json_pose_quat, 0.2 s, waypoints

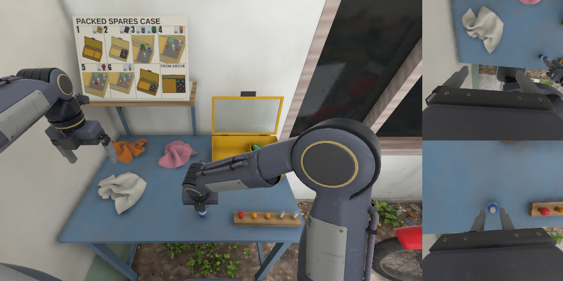R 388 35 93, 22 0 -98, 1 -100 1, 32. L 411 345 313, 0 0 -100, 1 -100 0, 110. Base. Head 0 41. Camera 56 1 696, 75 0 -66, 0 -100 0
{"right": {"position": [0.388, 0.035, 0.093], "rotation": [0.003, 0.994, 0.007, 0.110], "gripper": 0.032}, "left": {"position": [0.411, 0.345, 0.313], "rotation": [0.001, 1.000, 0.004, -0.001], "gripper": 0.110}, "base": [0.000, 0.000, 0.000], "head": [0.001, 0.722]}

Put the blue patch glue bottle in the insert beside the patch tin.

{"right": {"position": [0.392, 0.035, 0.074], "rotation": [0.005, 0.994, 0.006, 0.108], "gripper": 0.030}, "left": {"position": [0.411, 0.344, 0.313], "rotation": [-0.001, 1.000, 0.000, 0.000]}}
